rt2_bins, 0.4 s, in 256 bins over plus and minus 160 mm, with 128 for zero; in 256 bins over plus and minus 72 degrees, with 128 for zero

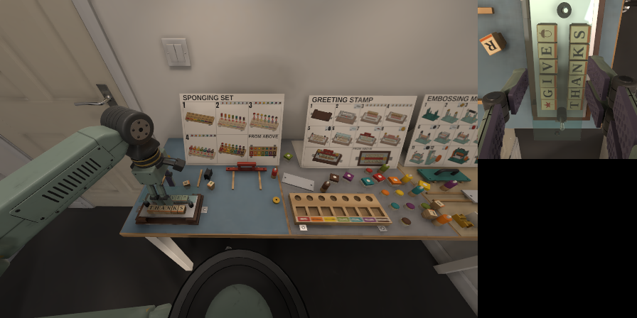R 513 223 108, 0 -1 -100, -100 2 0, 57. Base. Head 0 46. Camera 236 0 538, 70 0 -72, 0 -100 0

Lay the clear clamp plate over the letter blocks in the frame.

0 123 139 121 128 128 128 156 128 128 128 128 128
